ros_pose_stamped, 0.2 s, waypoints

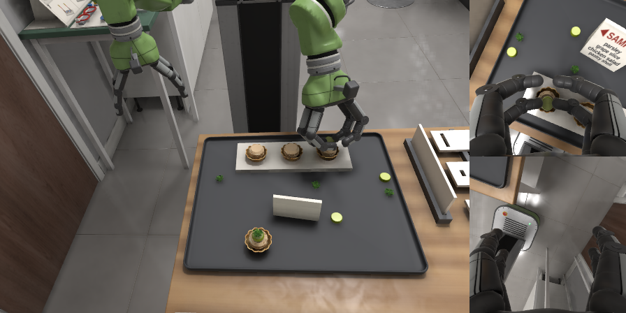R 400 -216 987, 0 0 -100, 42 -91 0, 126, tips 18 -74 147, 18 74 147, -18 74 147, -18 -74 147. L 502 187 938, 43 20 -88, 41 -91 0, 11, tips 18 13 130, 18 -14 131, -18 -14 130, -18 14 131. Base. Camera 961 86 1413, -66 -15 -73, -12 99 -10
right_pose: {position: {x: 0.4004, y: -0.2164, z: 0.9866}, orientation: {x: -0.976, y: -0.217, z: -0.002, w: 0.001}}
right_gripper: {position: 0.1261}
right_thumb: {thumb_x: 0.0184, thumb_y: -0.0738, thumb_z: 0.1467}
right_index: {index_x: 0.0184, index_y: 0.0736, index_z: 0.1467}
right_middle: {middle_x: -0.0184, middle_y: 0.0736, middle_z: 0.1467}
right_ring: {ring_x: -0.0184, ring_y: -0.0737, ring_z: 0.1467}
left_pose: {position: {x: 0.5017, y: 0.1867, z: 0.9383}, orientation: {x: -0.948, y: -0.205, z: -0.238, w: 0.054}}
left_gripper: {position: 0.0111}
left_thumb: {thumb_x: 0.0184, thumb_y: 0.0134, thumb_z: 0.1302}
left_index: {index_x: 0.0184, index_y: -0.0137, index_z: 0.1305}
left_middle: {middle_x: -0.0184, middle_y: -0.0142, middle_z: 0.1305}
left_ring: {ring_x: -0.0184, ring_y: 0.0143, ring_z: 0.1305}
base: {forward: 0.0000, left: 0.0000, turn_left: 0.000}

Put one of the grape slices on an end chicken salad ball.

right_pose: {position: {x: 0.4001, y: -0.2166, z: 0.9859}, orientation: {x: -0.976, y: -0.217, z: -0.002, w: 0.001}}
left_pose: {position: {x: 0.5016, y: 0.1876, z: 0.9347}, orientation: {x: -0.948, y: -0.205, z: -0.238, w: 0.054}}
left_gripper: {position: 0.0115}
left_index: {index_x: 0.0184, index_y: -0.0142, index_z: 0.1303}
left_middle: {middle_x: -0.0184, middle_y: -0.0096, middle_z: 0.1282}
left_ring: {ring_x: -0.0184, ring_y: 0.0107, ring_z: 0.1286}
base: {forward: 0.0003, left: -0.0006, turn_left: 0.000}
